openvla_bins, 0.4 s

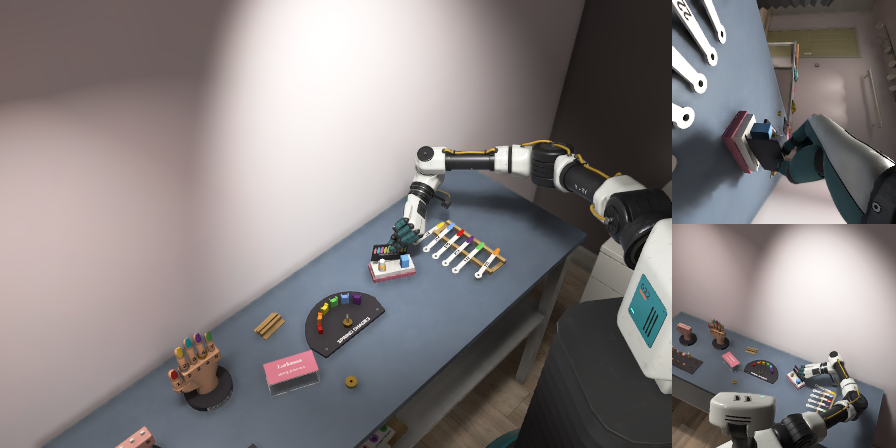R 148 56 1608, -71 66 24, 24 55 -80, 0, tips 15 39 124, 16 53 126, 7 45 63, -10 43 56, -22 42 51. Base. Camera 1262, -4 -71 -71

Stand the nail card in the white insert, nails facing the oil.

129 131 129 136 127 129 0 128 128 128 128 128 128 128 128 128 128 128 128 128 128 128 128 128 128
